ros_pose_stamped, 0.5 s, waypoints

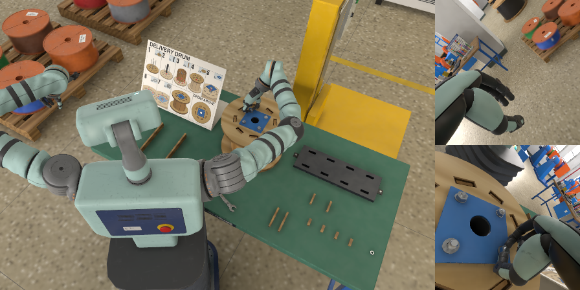R 470 -362 194, 0 -1 -100, -40 92 -1, 3, tips 15 28 90, 16 49 91, 5 38 53. L 398 376 348, 0 0 -100, -41 -91 0, 27, tips 13 -20 104, 18 -59 105, 3 -59 105. Base. Camera -466 -208 1289, 57 -1 -82, -3 -100 -1
right_pose: {position: {x: 0.4698, y: -0.3617, z: 0.1938}, orientation: {x: -0.202, y: 0.979, z: -0.006, w: 0.001}}
right_gripper: {position: 0.0025}
right_thumb: {thumb_x: 0.0153, thumb_y: 0.0280, thumb_z: 0.0899}
right_index: {index_x: 0.0157, index_y: 0.0485, index_z: 0.0914}
right_middle: {middle_x: 0.0053, middle_y: 0.0377, middle_z: 0.0526}
left_pose: {position: {x: 0.3983, y: 0.3759, z: 0.3482}, orientation: {x: 0.978, y: -0.209, z: 0.002, w: 0.001}}
left_gripper: {position: 0.0265}
left_thumb: {thumb_x: 0.0126, thumb_y: -0.0200, thumb_z: 0.1040}
left_index: {index_x: 0.0178, index_y: -0.0589, index_z: 0.1051}
left_middle: {middle_x: 0.0033, middle_y: -0.0593, middle_z: 0.1051}
base: {forward: 0.0000, left: 0.0000, turn_left: 0.000}

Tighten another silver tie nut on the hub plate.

right_pose: {position: {x: 0.4697, y: -0.3637, z: 0.1938}, orientation: {x: 0.377, y: 0.926, z: -0.002, w: 0.000}}
right_gripper: {position: 0.0000}
right_thumb: {thumb_x: 0.0161, thumb_y: 0.0360, thumb_z: 0.0862}
right_index: {index_x: 0.0175, index_y: 0.0402, index_z: 0.0869}
right_middle: {middle_x: 0.0053, middle_y: 0.0375, middle_z: 0.0526}
left_pose: {position: {x: 0.3978, y: 0.3762, z: 0.3483}, orientation: {x: 0.978, y: -0.209, z: 0.001, w: 0.003}}
left_gripper: {position: 0.0266}
left_thumb: {thumb_x: 0.0128, thumb_y: -0.0209, thumb_z: 0.1040}
left_middle: {middle_x: 0.0034, middle_y: -0.0588, middle_z: 0.1051}
